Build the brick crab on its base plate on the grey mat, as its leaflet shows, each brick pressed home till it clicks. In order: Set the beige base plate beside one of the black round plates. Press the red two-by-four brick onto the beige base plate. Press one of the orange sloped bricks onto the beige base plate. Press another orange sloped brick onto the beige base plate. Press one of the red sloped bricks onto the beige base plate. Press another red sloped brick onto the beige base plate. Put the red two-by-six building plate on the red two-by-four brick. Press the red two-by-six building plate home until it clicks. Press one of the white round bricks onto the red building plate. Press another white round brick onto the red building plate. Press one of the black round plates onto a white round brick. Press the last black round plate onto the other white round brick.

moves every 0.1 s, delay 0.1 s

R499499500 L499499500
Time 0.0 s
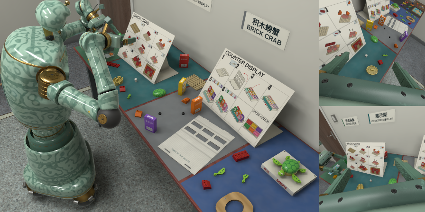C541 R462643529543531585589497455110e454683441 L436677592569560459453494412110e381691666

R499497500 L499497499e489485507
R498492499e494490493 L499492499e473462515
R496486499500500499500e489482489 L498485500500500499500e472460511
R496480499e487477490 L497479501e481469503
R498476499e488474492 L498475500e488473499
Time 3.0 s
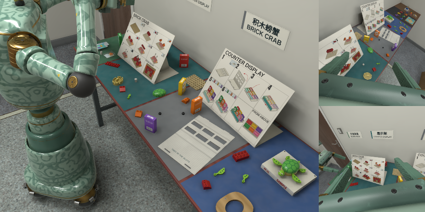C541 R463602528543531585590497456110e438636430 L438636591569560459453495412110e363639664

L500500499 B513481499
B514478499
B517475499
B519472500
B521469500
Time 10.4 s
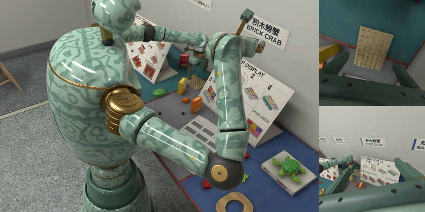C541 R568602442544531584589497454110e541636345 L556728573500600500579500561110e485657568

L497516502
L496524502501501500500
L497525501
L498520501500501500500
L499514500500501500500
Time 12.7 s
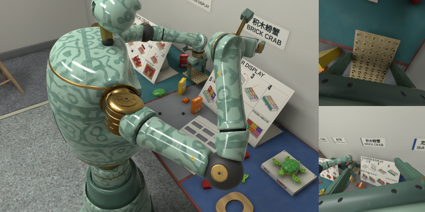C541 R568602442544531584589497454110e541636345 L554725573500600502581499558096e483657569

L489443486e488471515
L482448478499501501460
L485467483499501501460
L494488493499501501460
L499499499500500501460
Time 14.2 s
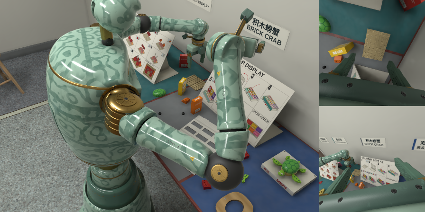C541 R568602442544531584589497454110e541636345 L552710571499600500582501558094e479648574

L503542506
L501533503
L500523500
L500511500
L499503500
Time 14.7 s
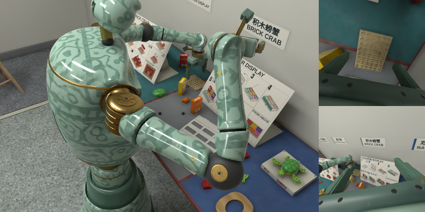C541 R568602442544531584589497454110e541636345 L554728573500600500582500557110e483657569

hold
hold
L500510499500499500500
L500521499
L500526499
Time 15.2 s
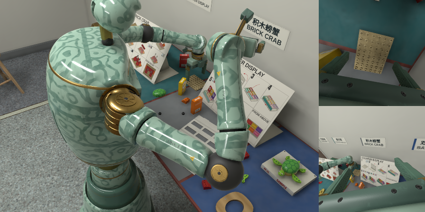C541 R567602442544531584589497454110e541636345 L553730573500600500581500558110e483658568

L500524499
L500517500
L500510500
L500504500
hold
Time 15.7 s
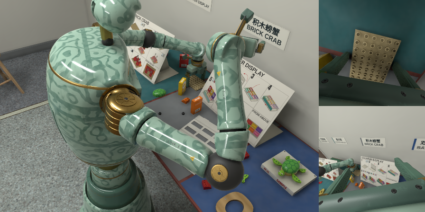C541 R567602442544531584589497454110e541636345 L554741573500600500581500558110e485663564

hold
L499502499500500500460
L499502499500500500460
L499502500500500500460
L499502500500500500490
L499502500500500500490
L499502500500500500490
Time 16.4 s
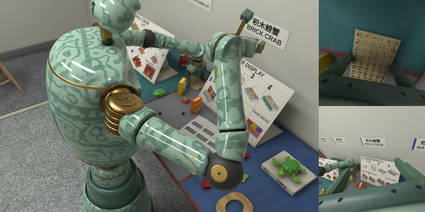C541 R567602442544531584589497454110e541636345 L554741572500600500581500558094e485663564

hold
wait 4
L500499500
L500495500
L499489500
L499483499
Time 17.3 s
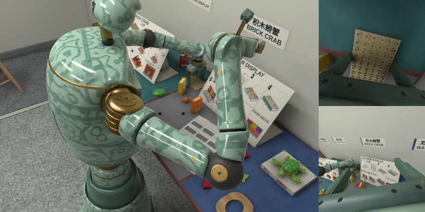C541 R568602442544531584589497454110e541636345 L554740573500600500581500558094e485663565

L499476500
L500471500
L500470500
L499469498500501500500e496483509
L496458495
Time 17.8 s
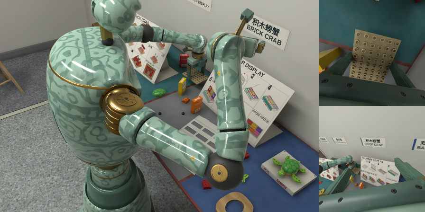C541 R568602442544531584589497454110e541636345 L554727572500600501581500558094e482658569

L492447491499501500500
L486445482
L480450473500501501500
L473462465500501501500
L467474458499501501500
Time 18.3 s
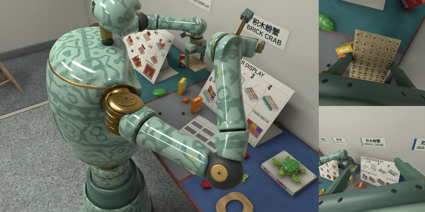C541 R568602442544531584589497454110e541636345 L549704567501600501582499557094e476645576

L463485454499501501500
L462494452
L463503452499501501500
L464512453499502501500
L466523456
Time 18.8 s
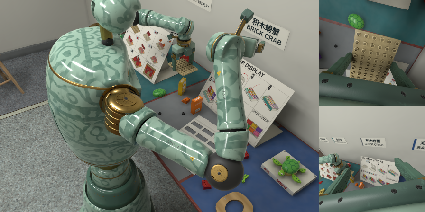C541 R567602442544531584589497454110e541636345 L529694540501600501583499555094e468641580

L469534461500501501500
L476545470
L483553479499501501500
L490553488499501500500
L495548495
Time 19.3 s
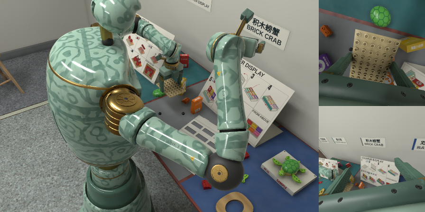C541 R568602442544531584589497454110e541636345 L515715522499600500584500554094e469652578

L498537498500501500500
L500525500
L500512501
hold
hold
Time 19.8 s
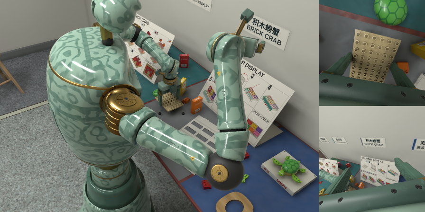C541 R568602442544531584589497454110e541636345 L513732520499600500585501553094e468661575

hold
L500507500
L500514501500500499500
L500517501
L500516500
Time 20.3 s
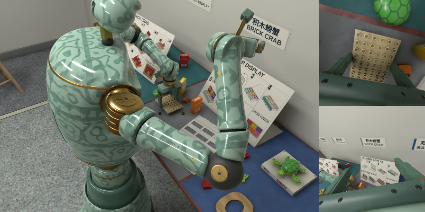C541 R568602442544531584589497454110e541636345 L513736520500600500585500553094e468663574

L500512500
L500507500
hold
hold
hold
R500500500500500500460 L499502501501499499514
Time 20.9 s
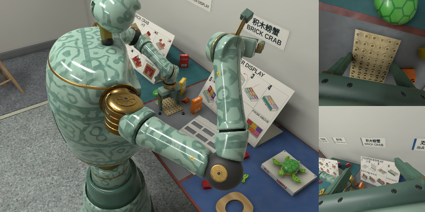C541 R567602442544531584589497454110e541636345 L514740520500600499585500552094e467665573

R501501499500500500460 L500500501
R504509496499502501460 L498491499500501500500
R508520491498504501480 L499479499501504501500
R514533485496506502500 L502469502505512502500
R520544480495507504500 L505465505508521503500
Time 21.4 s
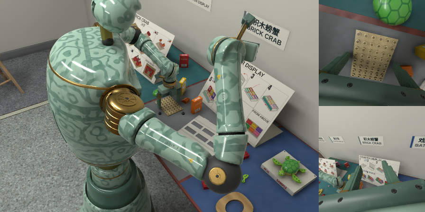C541 R570606440547533582587497451050e539638343 L514736521500600500586500551108e468663574

R523550478495508504500 L509462507510526504500
R523552478495509504500 L512461509511528503500
R523552477494509504500 L515461511511529502500
R523553477494509505500 L517462512512529501500
R523553477495510505500 L518462512512529500500
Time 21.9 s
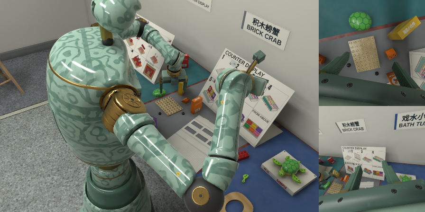C541 R581630430555543572580498440050e528645332 L518718524499599517599499511108e477652574

R523552476495510505500 L519463511511528498500
R522552476495509505500 L519463512511528497500
R522552477495509505500 L520463512511528496500
R522552477495509505500 L521463511510528494500
R523552477496510505500 L521463510509528493500
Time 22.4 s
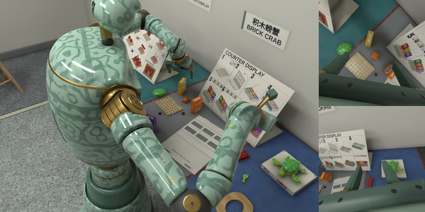C541 R595663416562556556568499426050e521649328 L530695532519592535588500452108e480642574

R522552477496510506500 L521463511508528492500
R522552477496509506500 L521463510508529491500
R522552477496509506500 L521463509507529491500
R522552477496510506500 L521463507505528490500
R522552477497510506500 L520466506504526490500
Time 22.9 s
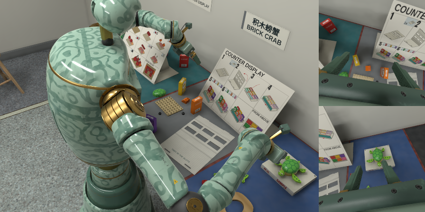C541 R608692404563566540554500416050e521658331 L542675537551581529550500413108e471641579

R522550478497509506500 L517470506503523491500
R520547480497508505500 L512476504502518493500
R518541482498508504500 L508483502501513494500
R514531486498506504500 L504492501
R509520491499504503500
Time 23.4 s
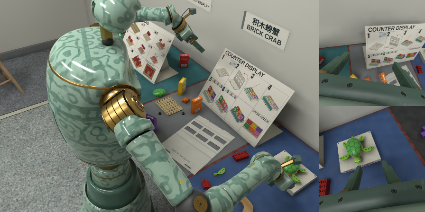C541 R620719392561575527540500408050e525668340 L550660540570571510514500401108e460640582

R505509496
R501501499500501500500
R500498501 L499499500
hold
hold
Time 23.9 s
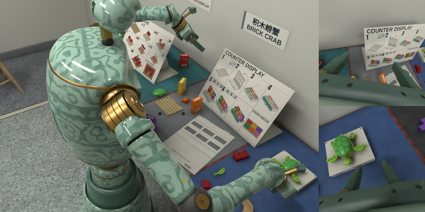C541 R622725390560577524536500407050e526670343 L550660540570571509513500401108e460640582

hold
L499500500
R500498500 L499501500
hold
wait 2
B499502500
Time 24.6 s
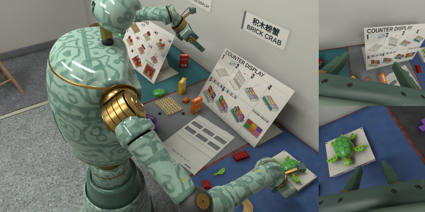C541 R623724390560577524536500407050e527670343 L550660540570571509513500401108e460640582

B497509500
B495518500
B492526500
L499500502500501500500 B490534500
L499499501 B488540499
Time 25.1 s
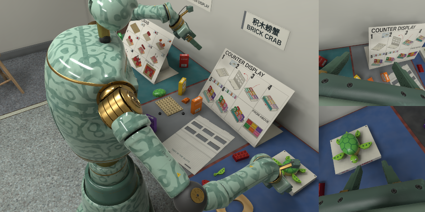C541 R619725396560577524536500407050e522670349 L546660546570571509513500401108e455640588

R499499501 L499499501500500500500 B486544499
B485547499
B485548500
L499500500 B486546500
B487542499
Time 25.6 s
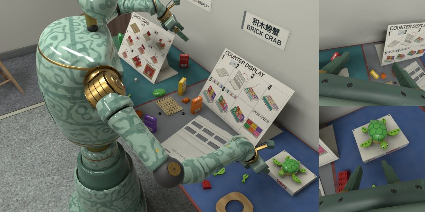C541 R604724417560577523536500407050e508670370 L532660567570571509512500401108e442640610

B489537499
B491530500
B493522500
B496513500
hold
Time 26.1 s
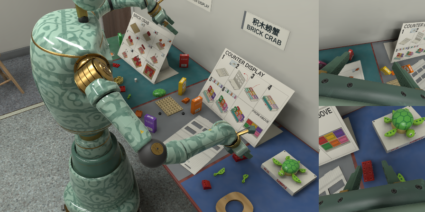C541 R593724433560577523536500407050e497670386 L521660584570571508512500401108e431640626

hold
hold
hold
hold
hold
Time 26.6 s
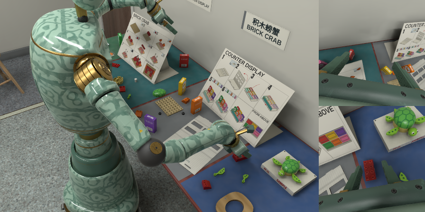C541 R592725433560577523536500407050e496670387 L521660584570571508512500401108e430640627

hold
R500508505
R500516511
R501521510
R500522505
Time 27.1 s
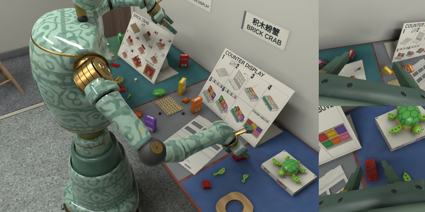C541 R592728436560577523536500407050e497672389 L521660584570571508512500401108e430640627

R499517502500501499500
R499511500
R500505500
hold
hold
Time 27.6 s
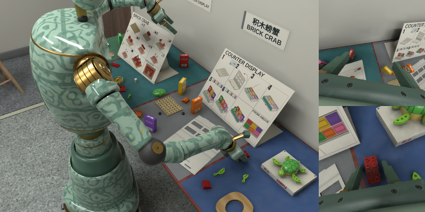C541 R593736437561576523535500406050e497676393 L521660584570571508512500401108e430640627

hold
R500499500500500500460
R500499500500500500460
R499500500500500500467
hold
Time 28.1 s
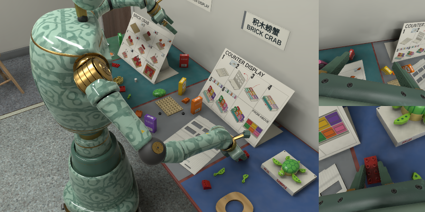C541 R593736437561576523535500406030e497676393 L521660584570571508512500401108e430640627

R499493499
R500483500500499500500
R492474506500494500500
R476472517500485500500
R462477527500478500500
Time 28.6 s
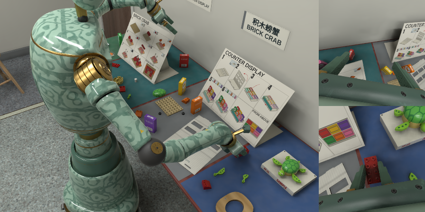C541 R590728439559576527541500409030e496673390 L521660584570571508512500401108e430640627

R453486532500475501500
R448493536501474501500
R446497537501474501500
R445499537501474501500
R446499538501474501500
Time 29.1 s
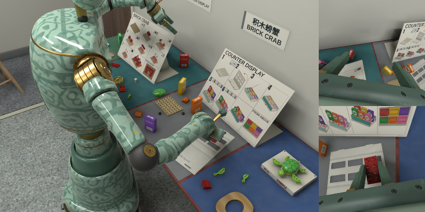C541 R564722457541576550578499437030e491667380 L521660584570571508512500401108e430640627

R448500541500474501500
R451500543500473500500
R455499546501473500500
R459499549501474501500
R464499552500474501500
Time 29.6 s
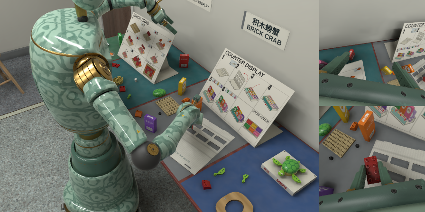C541 R537722480512576563598500481030e492669382 L521660584570571508512500401108e430640627

R469499554500475500500
R474499555500475500500
R479500556500474500500
R482502553500476500500
R484504548500478500500
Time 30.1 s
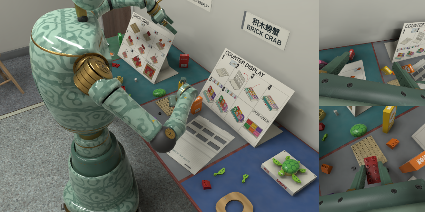C541 R522723510481577561595500530030e505676405 L521660584570571509512500401108e430640627

R487506537500482500500
R492508524501488500500
R496508512501493499500
R498504504
hold
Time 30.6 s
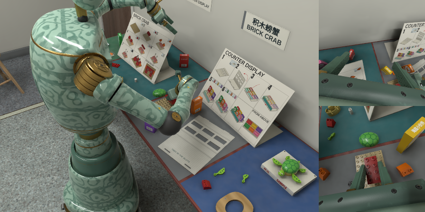C541 R516727525466577555585500553030e511677426 L521660584570571508512500401108e430640627

R499499499500500500500
hold
R501503501
R502510503
R502514503
R501513501
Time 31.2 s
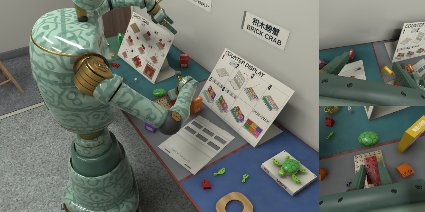C541 R517729525466577555585500553030e511678427 L521660584570571508512500401108e430640627

R500510500
R500506500
R500503500
hold
hold
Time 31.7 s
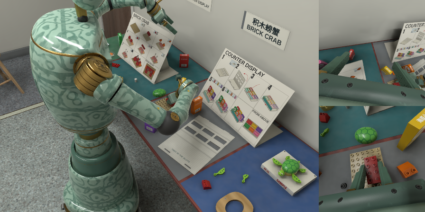C541 R517734526466577555585500553030e510680429 L521660584570571508512500401108e430640627

hold
hold
R499500499
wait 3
R499505500
R499510500
R499512500499500499500
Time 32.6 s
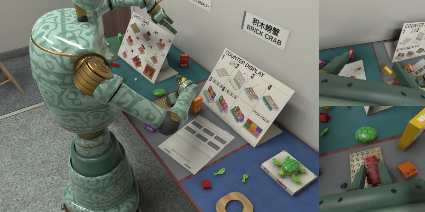C541 R517734526466576555585500553030e510680429 L520660584570571508512500401108e430640627

R499514500498500499500
hold
hold
R499507499
R499503499499500500500
R499502499
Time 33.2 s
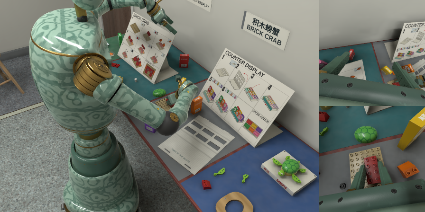C541 R517735526466576555585499553030e509680429 L520660584570571508512500401108e430640627

hold
hold
hold
R500500500500500500500
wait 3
R500500500500500500519
hold
hold
